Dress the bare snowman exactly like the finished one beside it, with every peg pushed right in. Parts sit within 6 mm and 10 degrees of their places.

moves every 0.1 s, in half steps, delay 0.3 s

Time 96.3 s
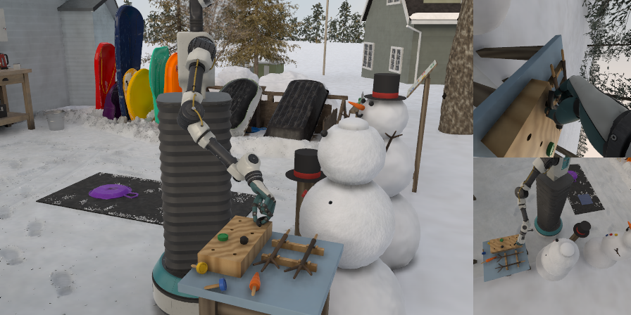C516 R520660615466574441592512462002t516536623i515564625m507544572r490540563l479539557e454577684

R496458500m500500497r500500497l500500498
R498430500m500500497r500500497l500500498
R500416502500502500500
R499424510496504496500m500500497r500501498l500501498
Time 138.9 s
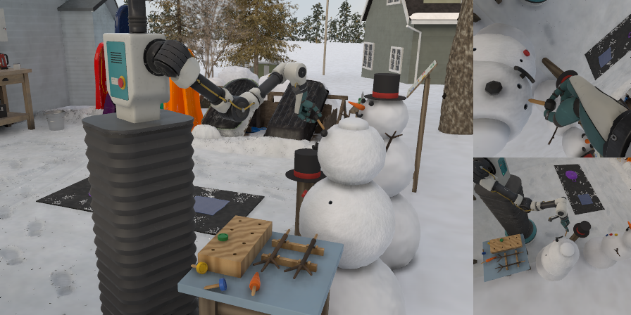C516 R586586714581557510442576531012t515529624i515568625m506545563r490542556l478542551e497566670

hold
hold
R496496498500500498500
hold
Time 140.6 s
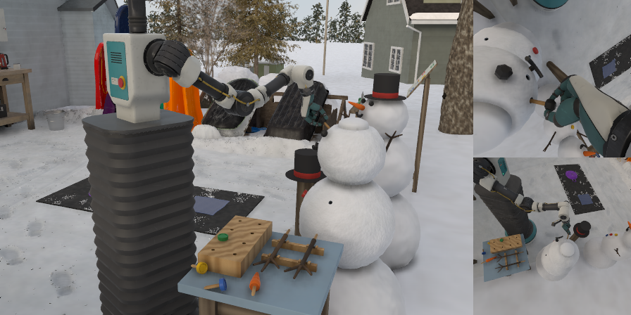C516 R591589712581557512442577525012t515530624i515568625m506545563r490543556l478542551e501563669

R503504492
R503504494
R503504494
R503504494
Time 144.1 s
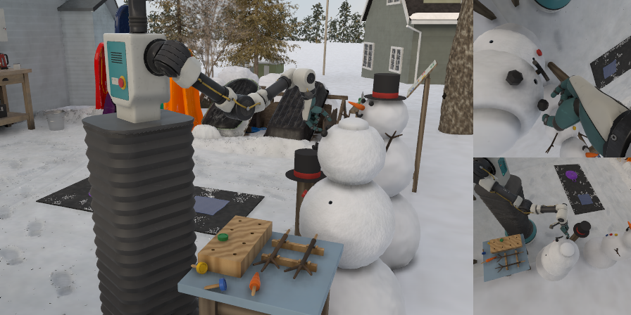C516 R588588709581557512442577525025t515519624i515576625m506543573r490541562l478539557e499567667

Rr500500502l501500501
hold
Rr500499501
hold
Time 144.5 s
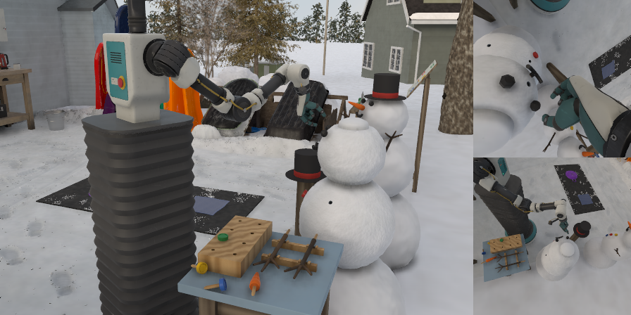C516 R586587709581557512442577525024t515519624i515574626m506543574r490541565l479539559e498568667

R492494499
hold
hold
hold
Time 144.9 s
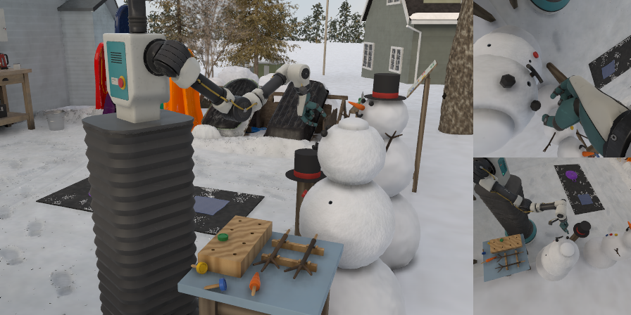C516 R586587709581557512442577525024t515519624i515574626m506543574r490540566l479539559e498568667

R482502473492494495500t500503500i500495500
R467506445483488489500i501495499
R455514416477484484500t501509499i501490498m500500498r500500498l500500499
R451516400474480480500t500502500i500497500m500501500r500500501l500500501
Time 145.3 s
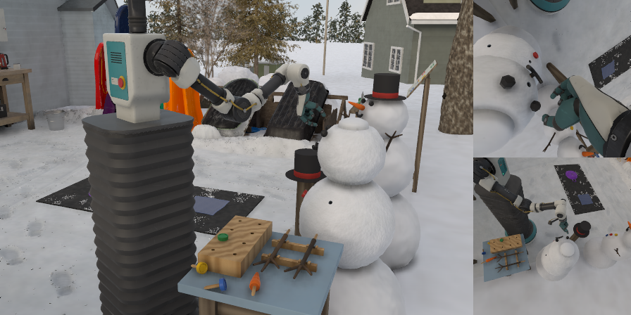C516 R585587709581557512442577524024t515519624i515574626m506543574r490540566l479539559e497569666

R448524390470478478500t501507499i501493499m500500499r500500499l500500499
R452528386468478479500t500499501i500503501m500500501r500500501l500500501
R458532387468480481500m500500501
R462536389468480481500i499505501
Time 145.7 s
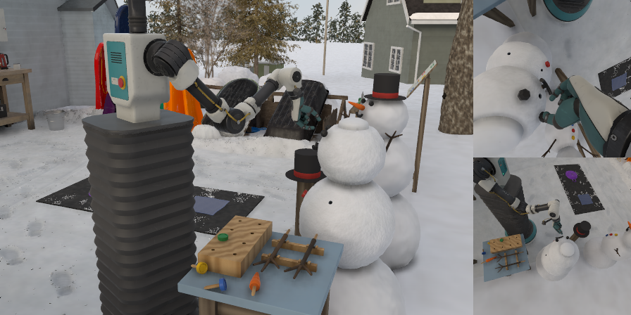C516 R577590692585550514449586505015t515525624i515567625m506543573r490540566l479539559e488584655

R468542390466480481500t500499500
R471546392466480481500
R473548394466480483500
R475548396466478483500
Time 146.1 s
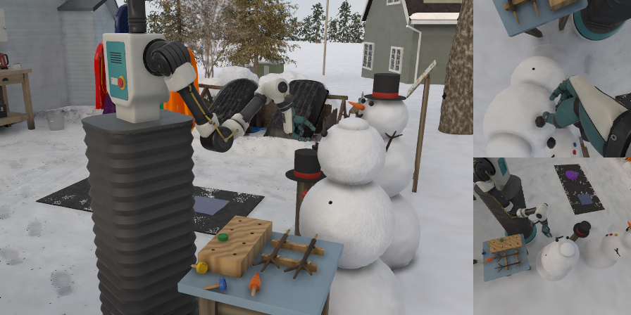C516 R569598668590541517463590477017t515524625i515569626m506543574r490540566l479539560e477595636

R477546402467478485500
R478546406467478485500
R478544414469478487500
R479544418467476489500
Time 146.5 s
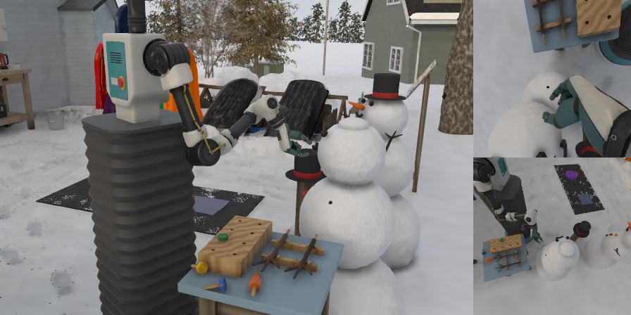C516 R565606650591535521477586456017t515524625i515570626m506543574r490540566l479539560e466598611

R481542421467476489500
R482540425465476489500
R482536427465476491500
R482534433465476493500
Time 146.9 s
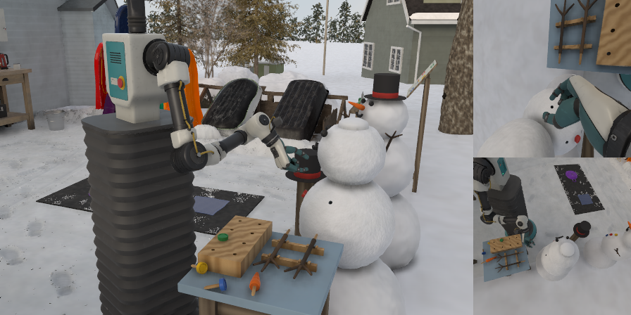C516 R561616631590533529494574433017t515524625i515570626m506543574r490540566l479539560e458592588

R484532435467476493500
R485532437467476493500
R485528441465478493500
R485528443465478495500
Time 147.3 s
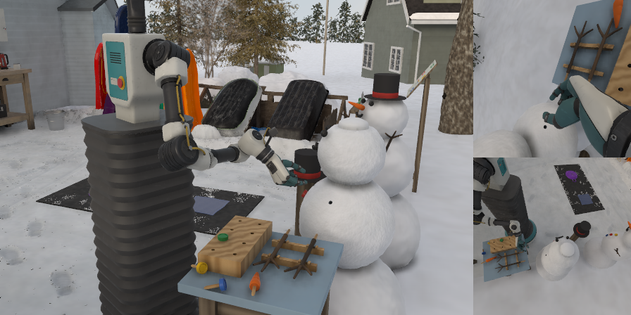C516 R557624617586536536510557418017t515524625i515570626m506543574r490540566l479539560e454583573

R485528445465476495500
R485528445465476495500
R485526445465476495500
R487524447466476497500
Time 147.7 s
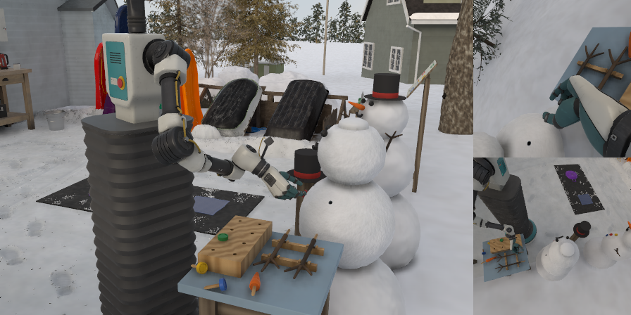C516 R554630606582541540526536410017t515524625i515570626m506543574r490540566l479539560e453574563

R488524449466476497500
R488524451466476497500
R488524451466476497500
R488524451464476497500
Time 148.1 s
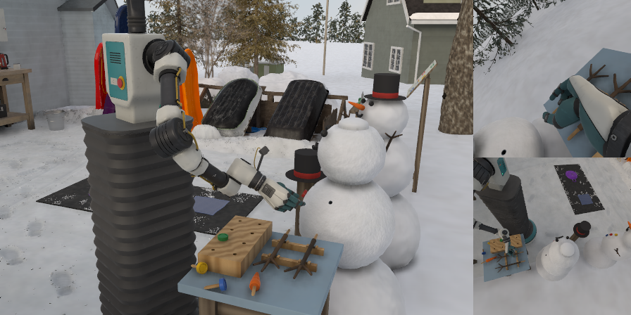C516 R551636595576549543541514410017t515524625i515570626m506543574r490540566l479539560e453567558

R490522453464476497500
R490522455466476499500
R490520459466474499500
R491518461466474499500
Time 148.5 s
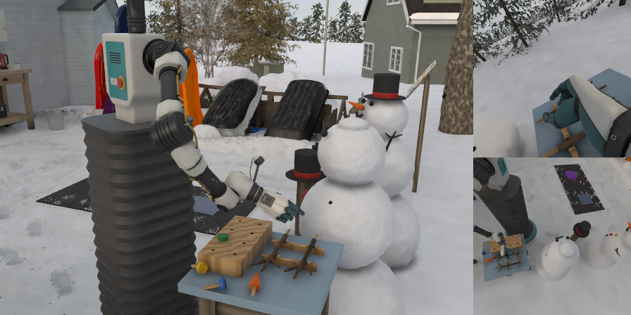C516 R549641586571556542554495416017t515524625i515570626m506543574r490540566l479539560e454563555

R493518464466476497500
R495518466466476497500
R497516470466474499500
R498514474466474499500
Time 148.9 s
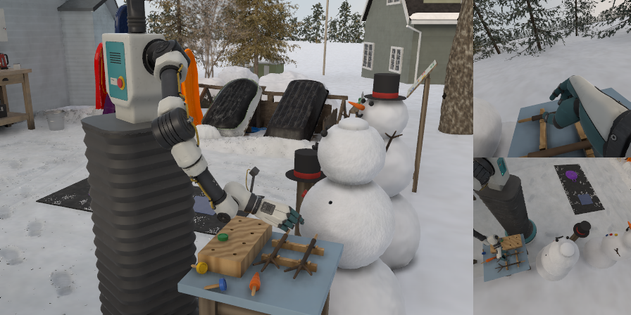C516 R547645578565565540567477430017t515524625i515570626m506543574r490540566l479539560e456561554

R498514480468476499500
R501512486472478498500
R503508490476480498500
R504506496480484500500
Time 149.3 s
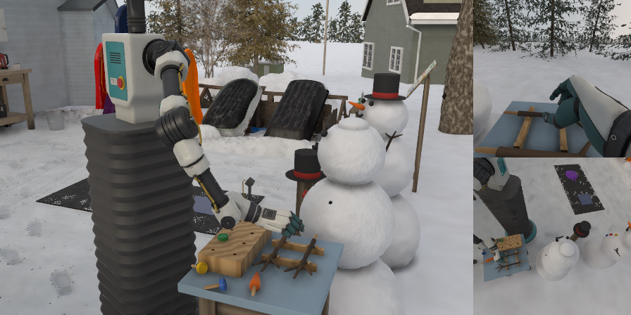C516 R546650571559573534578460451017t515524625i515570626m506543574r490540566l479539560e458560554

R500502500488490499500
R500498502
hold
hold
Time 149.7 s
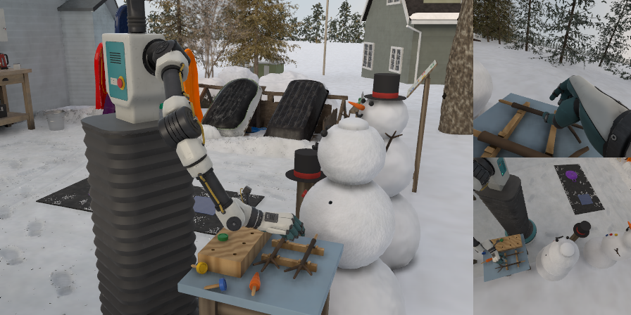C516 R546652569556577530582454466017t515524625i515570626m506543574r490540566l479539560e460561555

hold
hold
R502496504
R505496506
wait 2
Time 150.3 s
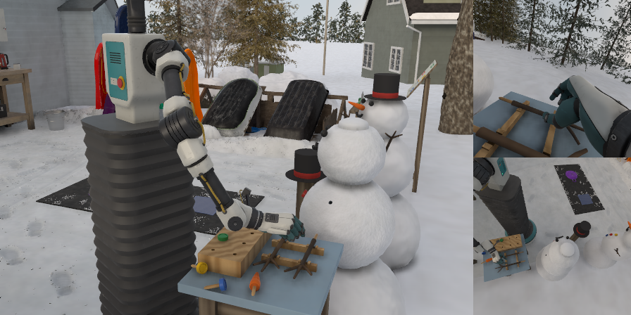C516 R546652569556577530582454466017t515524625i515570626m506543574r490540566l479539560e460561555

hold
R515520507497500494500
R527544510495500488500
R535562513495500486500
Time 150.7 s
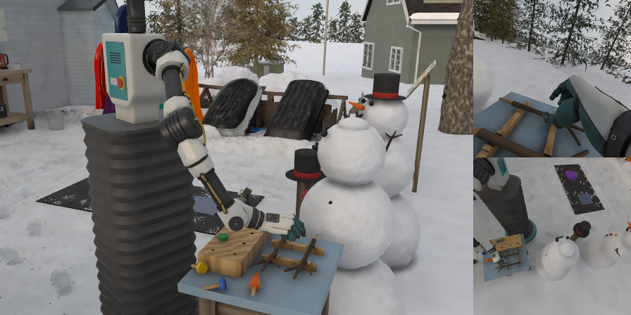C516 R547652569556577530582454467017t515524625i515570626m506543574r490540566l479539560e461561555

R535560513495500486500t500506500i500494500
R531552511495502488500
R521538510495502492500t500506500i500494500
R511520507t500505500i500494500
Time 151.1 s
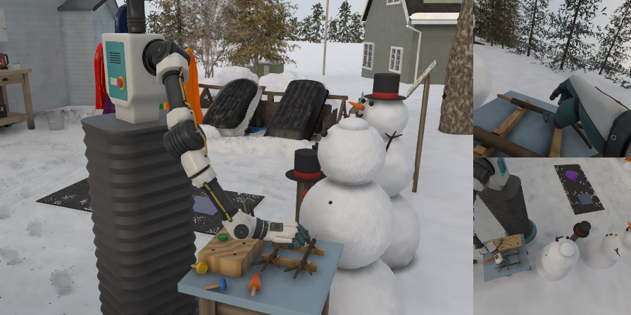C516 R554664571563572528577445468013t515527625i515567626m506543574r490540566l479539560e464576567

R504506504498500498500t500505500i501494500
R500500502t500505500i501494500
Ri500497500
Rt500506498i501492498m500500499r500500499l500500499
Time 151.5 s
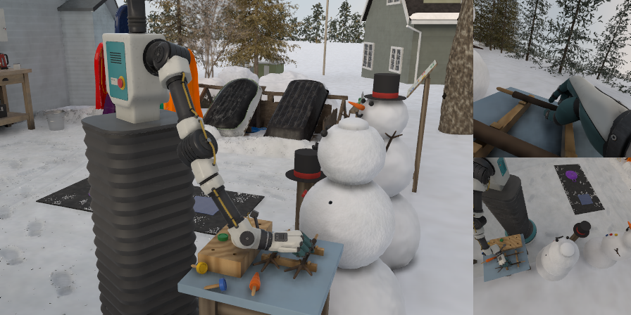C516 R557668571565571527575442469004t515532625i516561626m506543574r490540566l479539560e470582577

Rt500512495i502485494m500500497r500500497l500500497
Rt501516494i503480492l501500497
Ri503482493m500500497r500500497
Rm500500497r500500497l501501498
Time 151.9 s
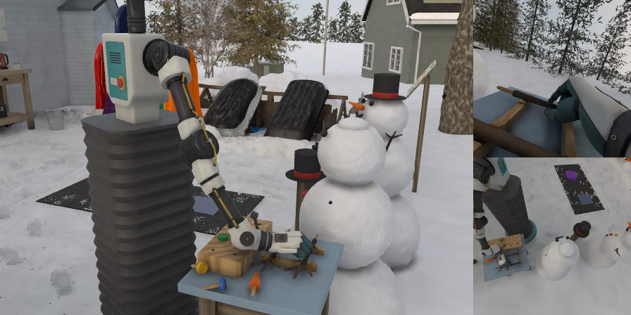C516 R557668571566571527575442469002t516534624i516559626m506544573r490540565l478539559e471583578

R500482502t501517494m500500497l501500498
R500456502m500500497r500500497l500500498
R500436502502500498500m500500497r500500497l500500498
R498430504508500497500
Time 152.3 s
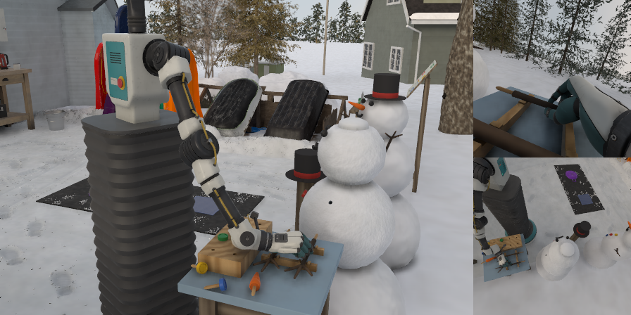C516 R557667571565571526575442469002t515534624i516558626m507544569r490540561l479540555e470582577

R498436504517500492500m500500497r500501498l500501498
R500442504529502489500
R500448504537502487500
R500450504541502484500t502516494m500501498r500501499l500501499
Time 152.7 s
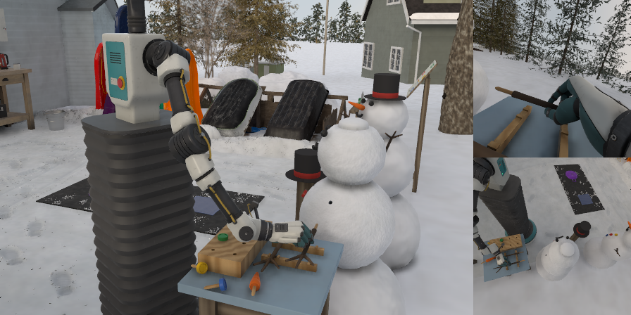C516 R557655571567567531574443464002t515534624i516558626m507544565r490540558l479540553e464574566

R501450506541502484500
R501454508541502486500
R501454508541502486500r499501499l500501499
R501454508541502484500
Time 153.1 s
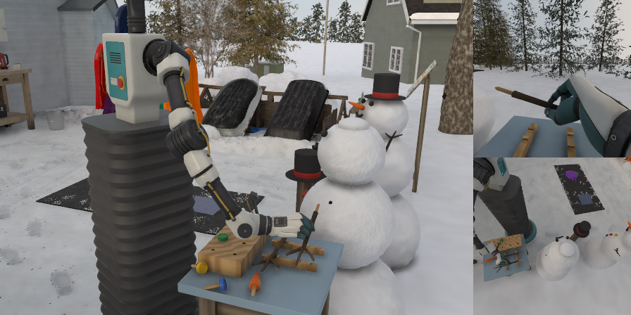C516 R557647572573552544568447450002t515534624i516558626m507545563r490541557l478541552e463572564

R501454510541502484500
R503456512541502484500
R503458512541502484500
R503460512543502484500
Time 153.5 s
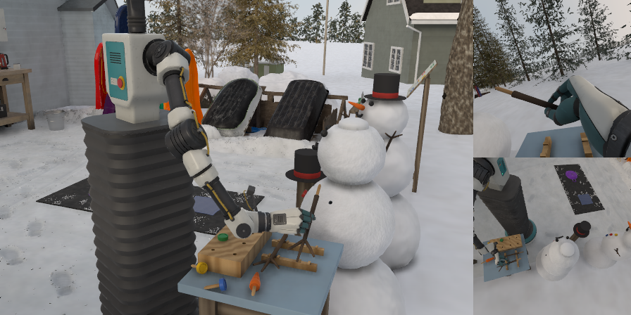C516 R557636574578528556562458434002t515534624i516558626m507545563r490542556l478542551e463571563

R503462512541502484500
R503462512541502484500
R503464514541502484500
R503466516541500484500
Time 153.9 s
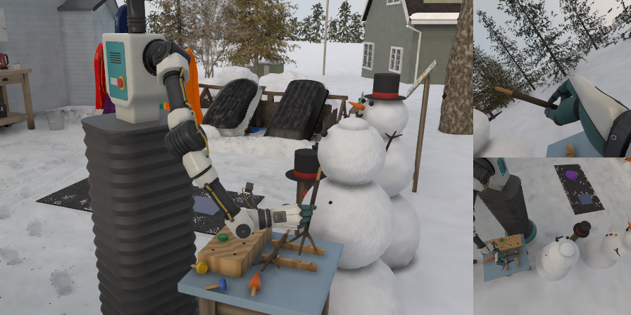C516 R558628576581503559557471423002t515534624i516558626m507545563r490542556l478542551e463573564

R506466518541500484500
R506468518541500484500
R506470520541502484500
R504472520539502485500
